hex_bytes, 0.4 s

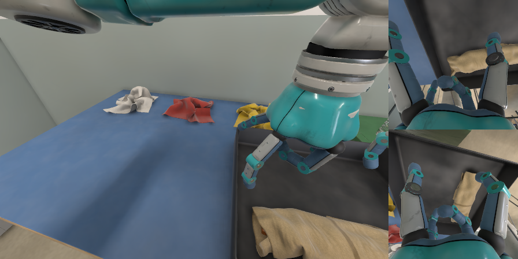R 307 171 118, 0 100 0, -73 0 -68, 46, tips 0 -76 122, 58 0 123, 0 -17 79, -49 0 123. L 129 176 145, 0 100 0, 93 0 37, 120, tips 0 79 121, 98 0 106, 0 -55 123, 17 0 79. Base. Head 11 35. Camera 277, 0 58 81, 100 0 0

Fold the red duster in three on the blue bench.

800800800800800800A3D80080080080080080080080080080080080080080080080080080056E8006ED859800800800800898803800800800800800800800800
